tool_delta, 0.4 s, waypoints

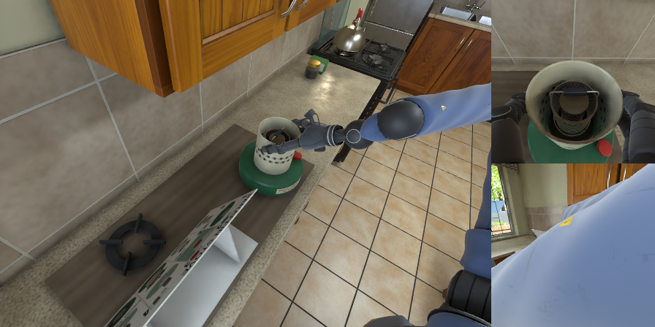R 163 540 599, -62 58 53, 65 0 76, 134, tips 0 -77 178, 15 79 179, -15 79 179. Camera 739, 6 75 66, 100 -8 0

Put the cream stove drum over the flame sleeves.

R499501500499500501501t500498500i500500500m500500500
